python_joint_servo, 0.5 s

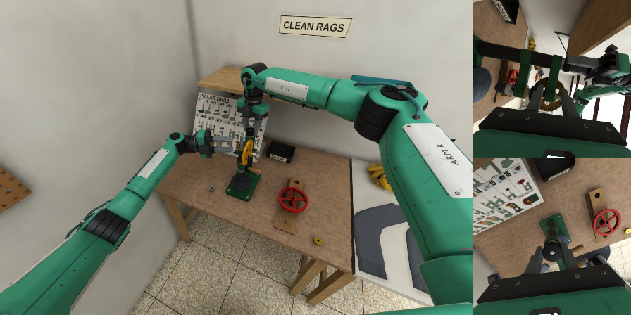R joints 98 18 -99 61 -81 88 85, 748 -117 280, 0 0 -100, -67 -74 0, 37. L joints 52 12 -40 58 126 -72 6, 709 -28 243, -13 -99 1, 1 1 100, 36. Torso joints 675. Head -5 42. Camera 143 -7 692, 74 -6 -68, -9 -100 0
right.servo_j([1.702, 0.309, -1.720, 1.063, -1.411, 1.532, 1.479])
right.gripper.move(0.037)
left.servo_j([0.900, 0.214, -0.702, 1.004, 2.203, -1.265, 0.111])
left.gripper.move(0.036)
torso.move(0.675)
head.move(-0.085, 0.734)

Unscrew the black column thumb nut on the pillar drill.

right.servo_j([1.680, 0.325, -1.671, 1.086, -1.450, 1.554, 0.378])
right.gripper.move(0.000)
left.servo_j([0.899, 0.216, -0.702, 1.011, 2.202, -1.262, 0.114])
